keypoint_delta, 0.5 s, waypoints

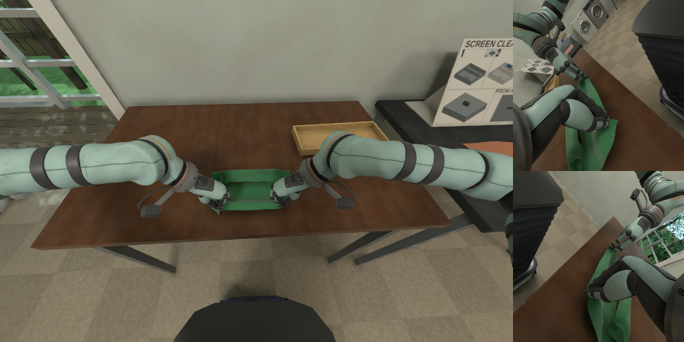R 70 410 207, 0 100 0, -100 0 0, 0, tips 12 32 105, 17 42 105, 4 40 106. L -95 409 198, 0 100 0, -100 0 -7, 0, tips 11 -32 105, 16 -42 105, 3 -40 105. Base. Head -2 38. Camera 454, 1 79 61, 100 -1 0

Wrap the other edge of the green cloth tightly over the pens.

R502470571499500499499500499t501514495i499492497m499495498 L494471570500499499500499499t503485495i500509497m501504498 B500500500 E499500
